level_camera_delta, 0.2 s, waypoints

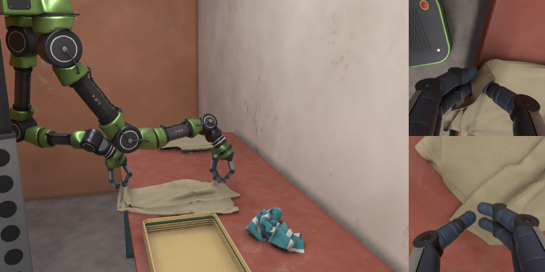R 71 646 1605, -1 100 0, -95 -1 30, 2, tips 0 -10 145, 12 9 146, -12 9 146. L -349 695 1654, 19 98 -1, 91 -17 38, 0, tips 0 5 142, 12 -8 145, -12 -8 145. Base. Camera 1539, 0 28 96, 100 0 0

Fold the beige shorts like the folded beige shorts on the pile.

R509506488500501500498t500503501i500497501m500497501 L500500500500500500501t500486493i500513494m500514494 B500500500
